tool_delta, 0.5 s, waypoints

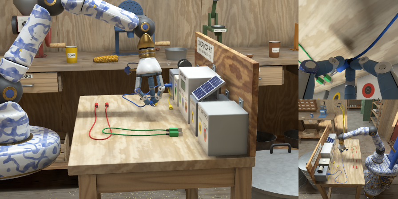R 4 405 1665, 9 97 -21, 90 1 44, 8, tips 0 -16 145, 8 7 142, -5 7 142. Base. Camera 474, 0 23 97, 100 1 0

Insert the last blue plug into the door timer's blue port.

R515518492486500433492t500519490i484489489m514488489 B501499500
